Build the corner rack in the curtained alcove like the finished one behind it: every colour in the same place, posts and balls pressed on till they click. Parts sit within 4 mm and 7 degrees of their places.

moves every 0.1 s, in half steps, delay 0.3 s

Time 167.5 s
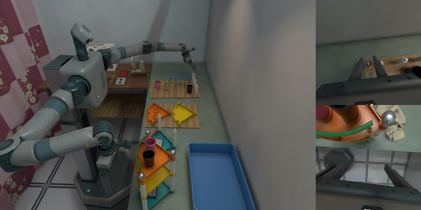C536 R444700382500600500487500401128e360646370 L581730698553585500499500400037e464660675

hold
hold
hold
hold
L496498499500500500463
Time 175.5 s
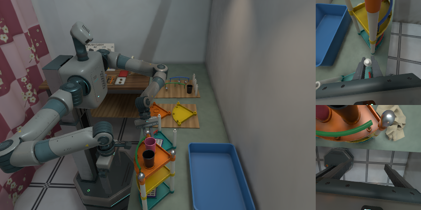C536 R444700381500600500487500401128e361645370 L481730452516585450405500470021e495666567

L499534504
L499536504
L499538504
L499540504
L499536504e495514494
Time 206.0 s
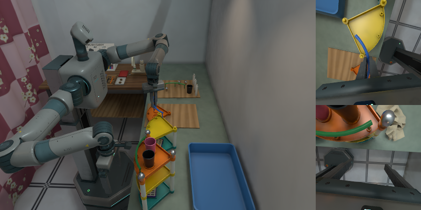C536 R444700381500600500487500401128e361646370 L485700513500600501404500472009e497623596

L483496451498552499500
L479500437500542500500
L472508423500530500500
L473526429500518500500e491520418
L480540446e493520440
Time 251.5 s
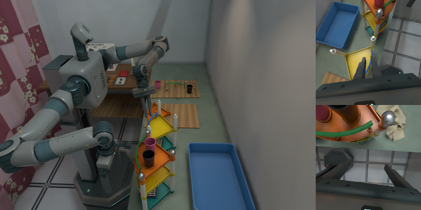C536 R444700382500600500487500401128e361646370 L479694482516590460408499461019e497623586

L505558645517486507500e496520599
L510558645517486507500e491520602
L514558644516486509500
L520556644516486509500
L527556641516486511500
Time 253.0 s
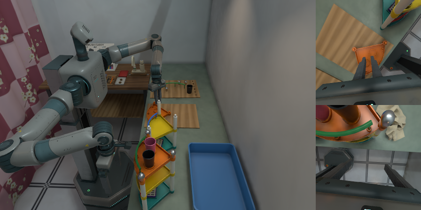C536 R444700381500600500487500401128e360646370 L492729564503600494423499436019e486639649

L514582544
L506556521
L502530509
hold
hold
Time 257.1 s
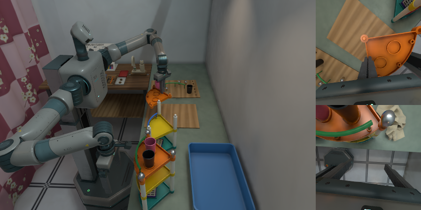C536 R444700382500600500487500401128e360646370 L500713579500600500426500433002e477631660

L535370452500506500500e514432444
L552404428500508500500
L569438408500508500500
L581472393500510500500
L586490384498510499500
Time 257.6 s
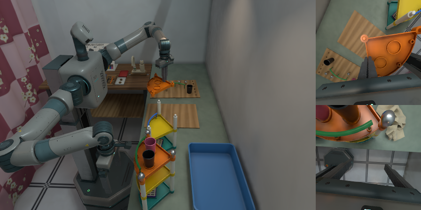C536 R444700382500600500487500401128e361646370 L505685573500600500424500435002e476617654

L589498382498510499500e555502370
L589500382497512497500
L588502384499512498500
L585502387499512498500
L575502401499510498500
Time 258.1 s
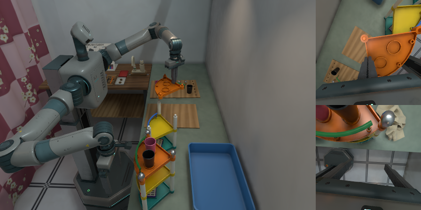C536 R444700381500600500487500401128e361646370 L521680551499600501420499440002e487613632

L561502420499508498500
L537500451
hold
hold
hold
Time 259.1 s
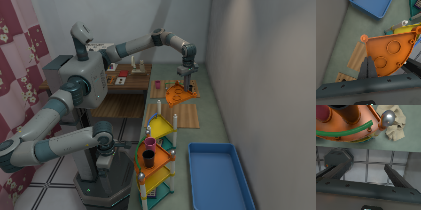C536 R444700382500600500487500401128e360646370 L538680529500600500416500446002e495616603

L423500429e498490456
L415502421e497490447
L413502418e496492443
L412504418497500503500e497494439
L413504418e496494436
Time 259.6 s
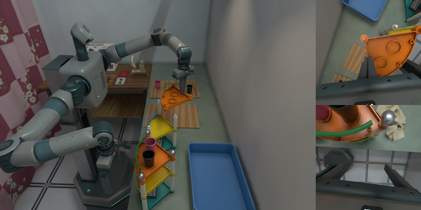C536 R444700381500600500487500401128e360646370 L529681520500600501416501446002e495614599

L419506426
L427510435
L444518450
L460526465
L476532481
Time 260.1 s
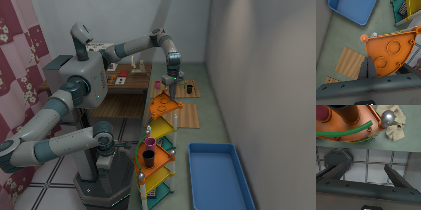C536 R444700381500600500487500401128e361646370 L513682503500600500416500446002e494612588

L488532492
L494530498
L497526503
L497524503
L497522503
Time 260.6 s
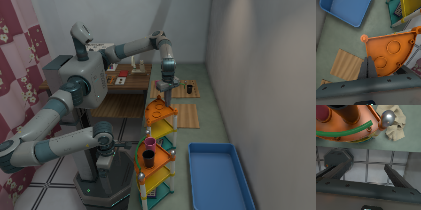C536 R444700381500600500487500401128e361646370 L507688497499600500416499446002e494614582

L497516503
hold
hold
hold
hold
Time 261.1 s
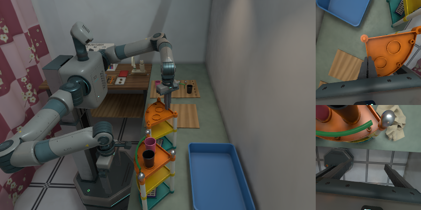C536 R444700381500600500487500401128e361646370 L506693497499600500416499446002e495617582

L499500502500502500513
hold
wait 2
L497494503
L497470503e493482496
L498446508500498500500e489468501
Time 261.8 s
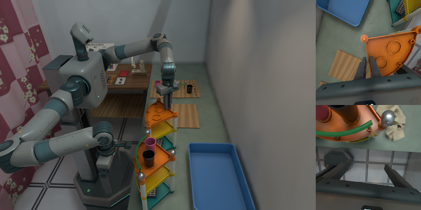C536 R444700381500600500487500401128e361646370 L507693497499600500415499447015e495617582

L503434534
L507442569500498500504
L513472606501490502500
L516502630505482506503e503500603
L517526640507476506500e502510607
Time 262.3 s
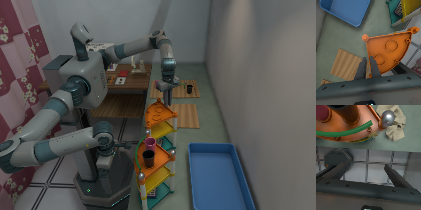C536 R444700381500600500487500401128e361646370 L507686499499600500416499446017e494613583

L517538642508476507500e500516606
L515544640508478507500e498524608
L515546642507478506505e494526607
L515548642507480506500
L517548642507480506500
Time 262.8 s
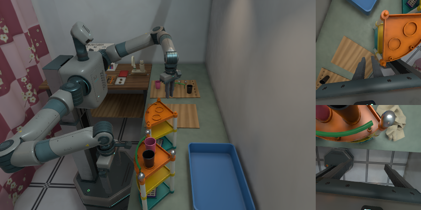C536 R444700382500600500487500401128e361646370 L510688524496600502423499436022e494612603

L517550640507482506500
L517550640507482506500e480536596
L517550640507484506500e474532597
L515548640505484506500e471532592
L515550640505484504500e467534590
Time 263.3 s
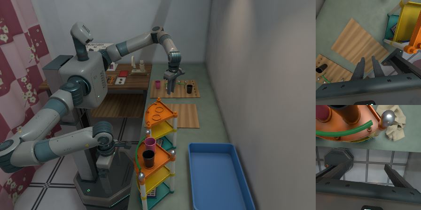C536 R444700382500600500487500401128e360646370 L514697551491599506432498426027e491618625

L515548640505484504500e464534587
L517550640505484504500e464534581
L517548640505484504500
L517548640505482506500
L515550640505480506500
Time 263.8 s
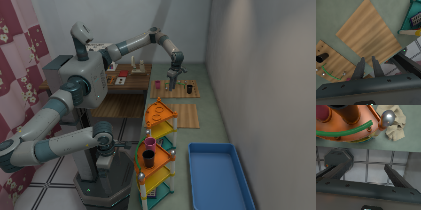C536 R444700382500600500487500401128e360646370 L517707578487599508441499419027e485625645

L515550640504480507500e464534558
L516550638504478507500
L516548638504478507500
L516550638506478508500
L516548638504478507500e476530533
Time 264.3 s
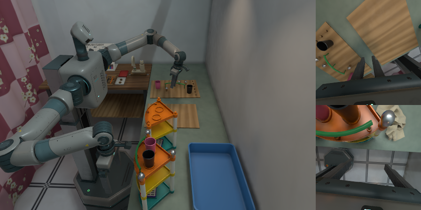C536 R444700382500600500487500401128e360646370 L521717606482598508452498412027e477632660

L516550638504480507500
L515548640504480507500
L516548638504480507500
L515548640504480507500
L516550638505480506500e502530501
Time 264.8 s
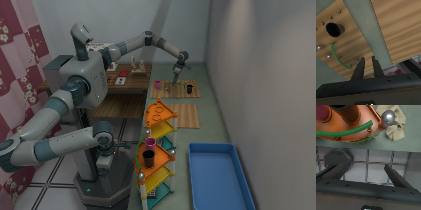C536 R444700382500600500487500401128e360646370 L524727632475597507466498406027e471638668

L516548636505482506500
L516546632505482506500
L514540615505484506500
L510532593503488503500
L506520558504492501500
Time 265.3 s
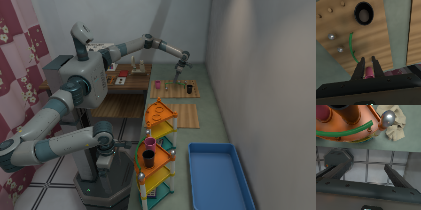C536 R444700382500600500487500401128e360646370 L528737660469595505479498402027e469645671

hold
hold
hold
hold
hold
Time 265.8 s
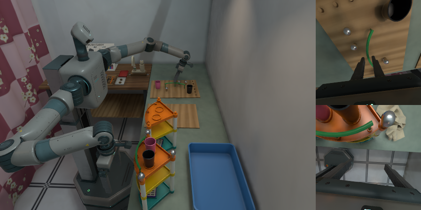C536 R444700382500600500487500401128e361646370 L529743674466594504486499401027e472651668

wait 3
L498498499
hold
hold
L500516500
L501532498500502500500
L501544498
L501544498
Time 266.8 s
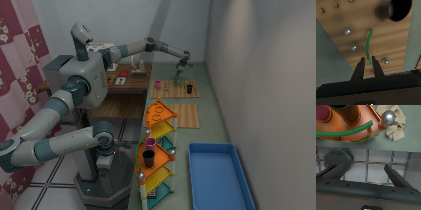C536 R444700382500600500487500401128e361646370 L530743674466594505486500401027e472651668

L500532500
L498518501
hold
hold
hold
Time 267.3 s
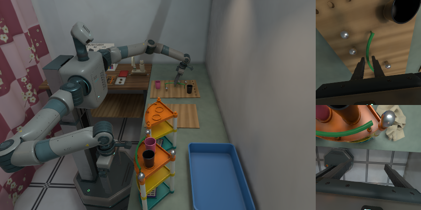C536 R444700382500600500487500401128e361646370 L530750674466594505485500401027e473655666

L498498501500500500479
hold
hold
hold
hold
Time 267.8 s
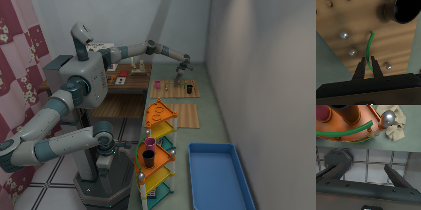C536 R444700382500600500487500401128e361646370 L530751674466594505485500401009e473656666

hold
L498470499e502478499
L498440499
L498398493
L493374488
L488360471
L482358455
L475368434500492500500e478436519
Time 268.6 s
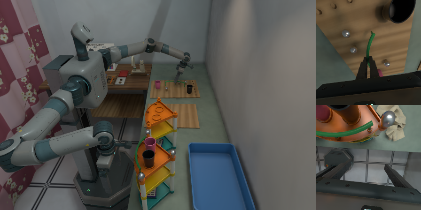C536 R444700382500600500487500401128e360646370 L530744674466594505485500401009e472651667

L471380414499484502500e478440512
L466396396499472502500e483448508
L462410381499466502500e486456504
L459426371498462501500e489464503
L456438364498462501500e494468498
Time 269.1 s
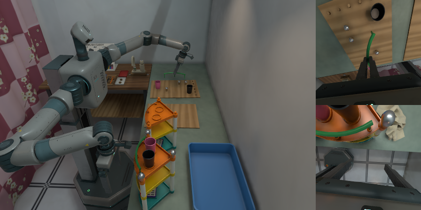C536 R444700382500600500487500401128e360646370 L527718664467594504488500401009e466638673

L454450359498462501500
L455458355499464502500
L453462353499464502500
L454464351498464501500e514476481
L453466353498464501500e517472476
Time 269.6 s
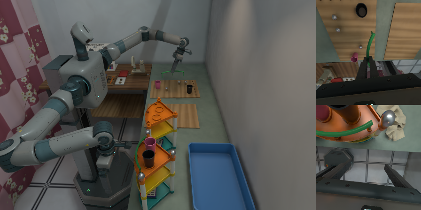C536 R444700382500600500487500401128e361646370 L520703640467594496512500401009e463630674

L453466353498464501500
L455466354498466501500
L456466352498466501500
L456466352498466501500e529466457
L455466354498466501500e532460449
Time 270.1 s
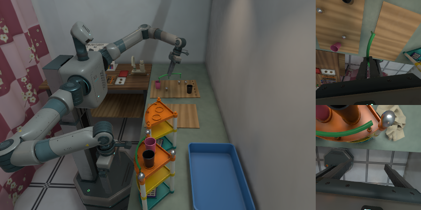C536 R444700382500600500487500401128e361646370 L512696611468594489535501406009e465625671

L455464354498464499500e531456444
L455464354498464499500e533456439
L455464354498466499500e534456433
L455466354496466501500e535454425
L455466354496466501500
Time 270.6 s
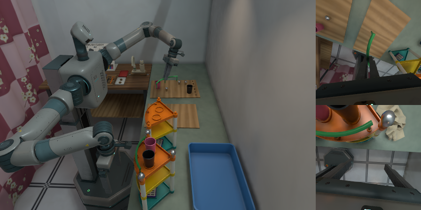C536 R444700382500600500487500401128e361646370 L503689582472594482555501417009e471618662

L457466354496466501500
L455464355498466501500
L457464356498466501500e526442397
L457464356498466499500e519436391
L457466356498466499500e513434385
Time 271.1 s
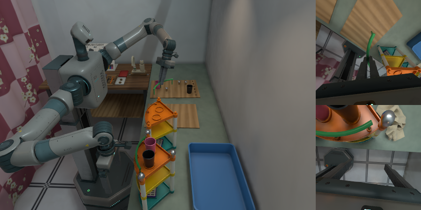C536 R444700381500600500487500401128e361646370 L495682554477594476573500431009e477608648

L456466358498464499500e506434381
L456466358498462499500e499434375
L458468359498458499500e490432372
L458472359498458499500e481434365
L457482362498462499500e477444364
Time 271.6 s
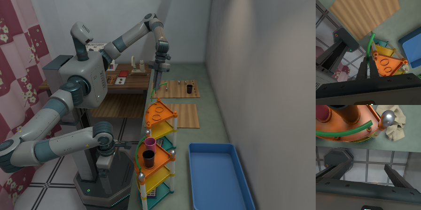C536 R444700381500600500487500401128e361646370 L487676525483594471587500450009e481595626

L459492369498470499500e479458367
L467514401e490482393
L477532435e502500423
L488534469e506508458
hold
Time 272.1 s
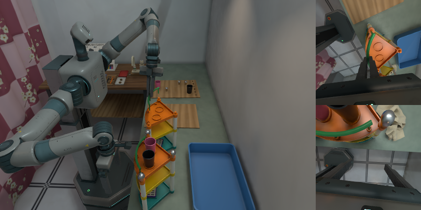C536 R444700381500600500487500401128e361646370 L479671497492594468597500474009e478583600

hold
L498500501498500499500
hold
hold
L497512503
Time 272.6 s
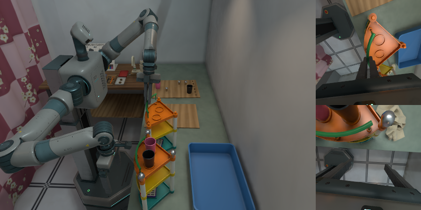C536 R444700382500600500487500401128e361646370 L477676488493594467598500478009e477582590

L497526503
L496534505499498502500
L497532503
L499526504
L499522504
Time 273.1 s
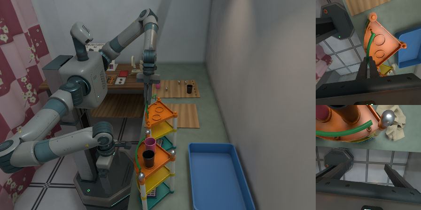C536 R444700381500600500487500401128e361646370 L477678488493594467598500478009e478583590

L498520501e500502485
L498520501e497496482
hold
hold
hold
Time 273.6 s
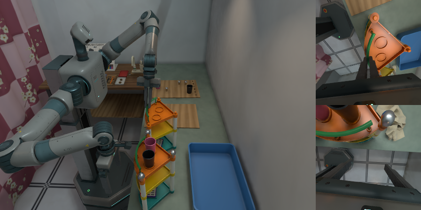C536 R444700381500600500487500401128e361646370 L477684488492594467598500479009e479585589

L499500504
hold
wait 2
L497500503500500500513
hold
hold
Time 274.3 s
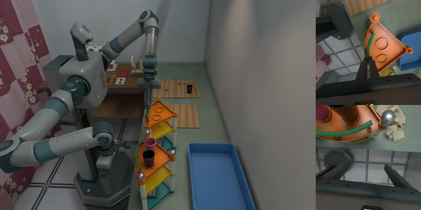C536 R444700381500600500487500401128e361646370 L477685488492594467598501479009e478584587

hold
L498492501
L498470501
L500444506
L502426536
L504424572500502500516
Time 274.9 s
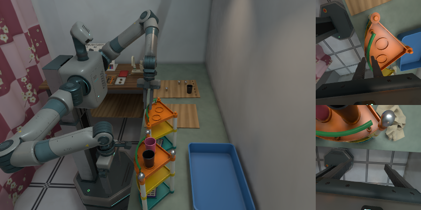C536 R444700381500600500487500401128e361646370 L477686488492594467598501479022e478584587

L505450610503514497500
L505482633506528495520e500512615
L506512643508536494500
L507530648510536495510
L507542648509534496500
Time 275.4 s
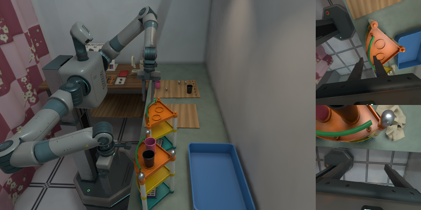C536 R444700381500600500487500401128e361646370 L477674496492594467597500478038e476581599

L507546648509532496511
L505550647509530496500e497548610
L505550647509530496500e489546607
L507552646509530496500e483546608
L507552646507530496500e477552606
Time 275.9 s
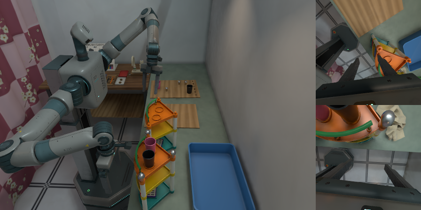C536 R444700381500600500487500401128e361646370 L479679524489596474590498456071e477588623

L507552646507528496500
L507552646509528496500
L507550646510528495500
L507552646510528495500e454556599
L508550644508528494500e451574604
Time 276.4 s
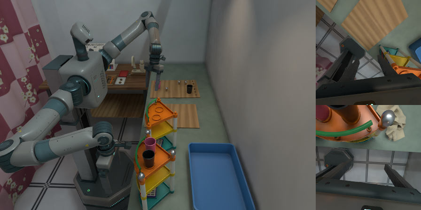C536 R444700381500600500487500401128e361646370 L481689553487597481579499438071e473597645

L507552646506528493500e441586610
L509550646506528493500
L509552646504528493500e427596600
L510552645504528493500e421594592
L510552645504528493500
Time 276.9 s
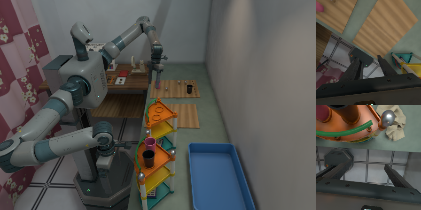C536 R444700381500600500487500401128e361646370 L483700581487599488565499424071e463611667

L512550645505528491500
L512550645505528491500
L510552645505528491500
L510552645507530492500
L512552643507530492500
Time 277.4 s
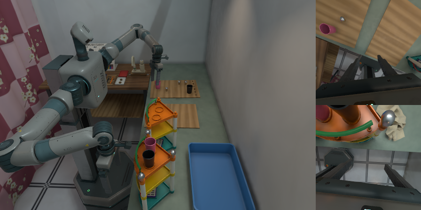C536 R444700382500600500487500401128e361646370 L485710609490599492549498413071e447629686

L510552643507532492500
L513554641505534491500
L511556641505534489500
L511560639505532491500
L509562632505526491500
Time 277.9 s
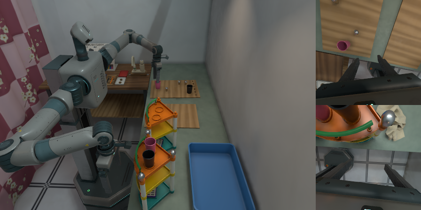C536 R444700382500600500487500401128e361646370 L487721637494600496531498405071e428643696

L508562607
L507558577
L504542543
hold
hold
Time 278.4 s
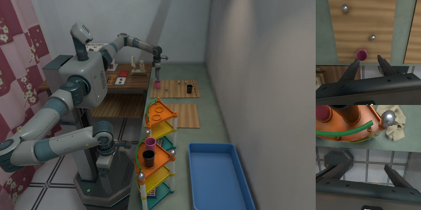C536 R444700382500600500487500401128e361646370 L489733664499600499511499401071e414651700

hold
hold
L498514499
L498532501
L498544501
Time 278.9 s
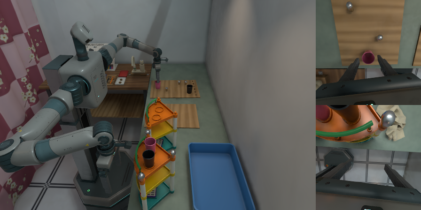C536 R444700382500600500487500401128e361646370 L490738669500600500510500401071e413652700

L498544501
L500530500
L498516499
L498506499
hold
